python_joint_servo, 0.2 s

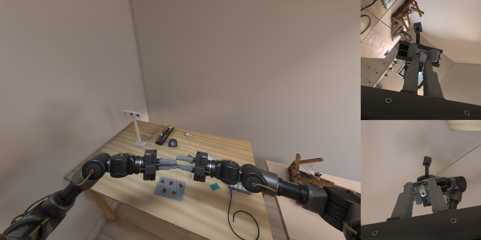R joints 62 29 -87 106 -2 8 -2, 481 88 291, 7 100 -3, -42 0 -91, 25. L joints 22 41 -19 127 -49 2 -5, 460 105 301, 31 -94 -15, 43 0 90, 9. Torso joints 789. Base. Camera 138 17 727, 83 16 -53, 18 -98 0
right.servo_j([1.084, 0.501, -1.524, 1.857, -0.040, 0.142, -0.037])
right.gripper.move(0.025)
left.servo_j([0.383, 0.708, -0.339, 2.215, -0.848, 0.032, -0.086])
left.gripper.move(0.009)
torso.move(0.789)
base.move(0.000, 0.000, 0.000)

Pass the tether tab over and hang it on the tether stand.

right.servo_j([1.085, 0.505, -1.524, 1.862, -0.040, 0.141, -0.035])
left.gripper.move(0.007)
